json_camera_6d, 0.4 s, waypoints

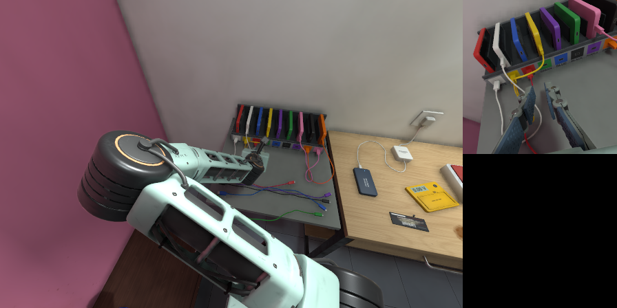R 117 -11 807, 23 -21 95, 96 22 -18, 21. Base. Camera 696, 0 -65 -76
{"arm": {"position": [0.117, -0.011, 0.807], "rotation": [0.173, -0.951, -0.256, 0.958, 0.224, -0.182], "gripper": 0.021}, "base": [0.000, 0.000, 0.000]}

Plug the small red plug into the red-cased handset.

{"arm": {"position": [0.179, 0.037, 0.758], "rotation": [0.446, -0.834, -0.324, 0.702, 0.551, -0.452], "gripper": 0.021}, "base": [0.000, 0.000, 0.000]}
